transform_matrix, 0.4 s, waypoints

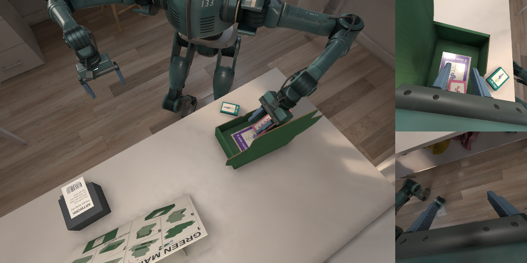R 451 -228 147, 12 13 -98, 73 -69 0, 108. L 424 335 111, 39 -44 -81, -74 -67 0, 43. Base. Camera 825 259 836, -39 -15 -91, -30 95 -2
right matrix: 0.674 0.728 0.124 0.451 0.717 -0.686 0.128 -0.228 0.178 0.002 -0.984 0.147; gripper: 0.108
left matrix: 0.540 -0.745 0.393 0.424 -0.602 -0.668 -0.438 0.335 0.589 0.001 -0.808 0.111; gripper: 0.043
base: 0.000 0.000 0.000

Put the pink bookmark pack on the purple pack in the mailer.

right matrix: 0.674 0.728 0.124 0.451 0.716 -0.686 0.128 -0.228 0.178 0.002 -0.984 0.147
left matrix: 0.668 -0.716 0.201 0.403 -0.681 -0.698 -0.224 0.352 0.300 0.012 -0.954 0.111; gripper: 0.055
